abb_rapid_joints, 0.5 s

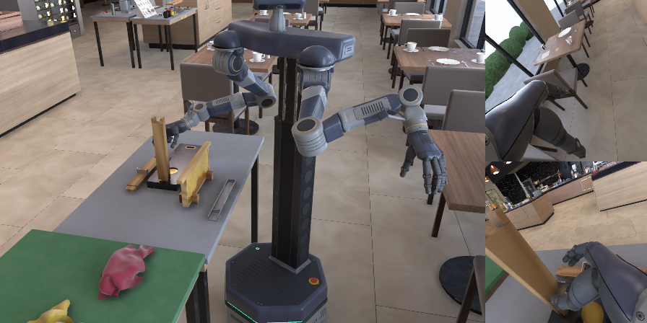R joints -2 -46 44 109 100 -29 -10, 301 -398 175, 75 41 -52, 49 -87 3, 64, tips 15 7 125, 24 86 125, 6 86 125, -10 40 66, -21 39 59. L joints 37 76 72 100 -35 -98 -60, 215 660 360, 14 3 -99, -49 -86 -10, 96, tips 15 12 123, 21 -106 124, 4 -106 125, -13 -107 122, -28 -104 102. Torso joints 668. Base. Camera 1295 1019 963, -64 -61 -46, -68 73 -1
T_ROB_R: MoveAbsJ [-1.6,-45.5,44.0,108.6,99.7,-28.6,-9.9], vmax, fine, tool0;
T_ROB_R: g_MoveTo 64.1;
T_ROB_R: Set_thumb [15.2,7.2,124.6];
T_ROB_R: Set_index [23.9,86.3,125.3];
T_ROB_R: Set_middle [6.3,86.2,125.4];
T_ROB_R: Set_ring [-9.7,40.4,65.7];
T_ROB_R: Set_little [-21.1,39.4,59.5];
T_ROB_L: MoveAbsJ [37.0,75.6,72.0,100.4,-35.4,-97.7,-60.4], vmax, fine, tool0;
T_ROB_L: g_MoveTo 96.0;
T_ROB_L: Set_thumb [15.0,12.0,123.1];
T_ROB_L: Set_index [21.1,-105.7,124.2];
T_ROB_L: Set_middle [4.0,-106.2,125.3];
T_ROB_L: Set_ring [-12.5,-106.9,121.5];
T_ROB_L: Set_little [-28.1,-104.4,102.2];
Set_torso [667.9];
Set_base [0.0,0.0,0.0];

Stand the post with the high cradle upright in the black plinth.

T_ROB_R: MoveAbsJ [-22.5,-41.2,69.0,97.7,97.7,-35.1,-16.7], vmax, fine, tool0;
T_ROB_R: g_MoveTo 63.9;
T_ROB_R: Set_thumb [15.1,7.5,124.6];
T_ROB_R: Set_index [23.7,87.0,125.4];
T_ROB_R: Set_middle [6.3,86.0,125.5];
T_ROB_R: Set_little [-20.9,39.5,59.7];
T_ROB_L: MoveAbsJ [37.1,75.6,72.0,100.3,-35.4,-97.7,-60.3], vmax, fine, tool0;
